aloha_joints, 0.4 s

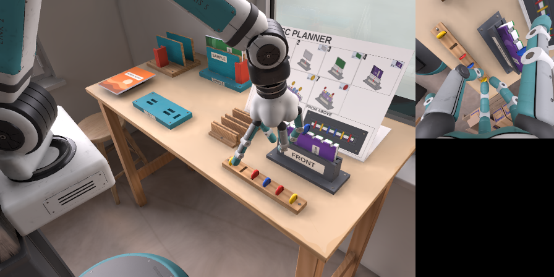R joints 34 19 112 9 39 45, 509 -272 943, 19 -1 -98, 7 -100 2, 18, tips 0 -16 146, 107 -34 134, 10 14 147, -10 14 147, -110 -36 132. Torso joints 642. Camera 70 -624 1395, 44 65 -61, 78 -62 -10
[0.593, 0.336, 1.961, 0.160, 0.682, 0.792, 0.11, 0.000, -0.016, 0.146, 0.107, -0.034, 0.134, 0.010, 0.014, 0.147, -0.010, 0.014, 0.147, -0.110, -0.036, 0.132, 0.642]

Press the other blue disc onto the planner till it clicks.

[0.680, 0.355, 2.135, 0.389, 0.489, 0.495, 0.12, 0.000, -0.017, 0.146, 0.112, -0.036, 0.129, 0.010, 0.014, 0.146, -0.010, 0.014, 0.147, -0.112, -0.037, 0.130, 0.642]
